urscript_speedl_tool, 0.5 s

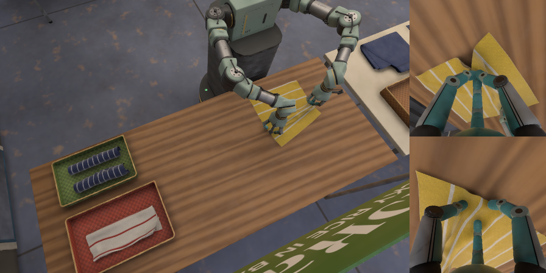R 381 1188 531, 0 100 0, -46 0 89, 44, tips 0 -30 147, 26 15 147, -26 15 147. L 604 1134 655, 1 100 0, 46 0 -89, 0, tips 0 3 147, 3 -7 147, -7 -5 143. Base. Camera 1203, 0 93 37, 100 -1 0

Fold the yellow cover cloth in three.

speedl(in_tool([0.000, -0.001, -0.001, 0.00, 0.00, 0.00]), a=5) # right
rq_move(208) # right
set_thumb([0.000, 0.012, 0.000]) # right
set_index([-0.007, -0.003, -0.001]) # right
set_middle([0.006, -0.003, 0.000]) # right
speedl(in_tool([0.000, 0.000, 0.000, 0.00, 0.00, 0.00]), a=5) # left
rq_move(229) # left
set_thumb([0.000, 0.000, 0.000]) # left
set_index([0.000, 0.000, 0.000]) # left
set_middle([0.000, 0.000, 0.000]) # left
set_base([0.000, 0.000, 0.000])
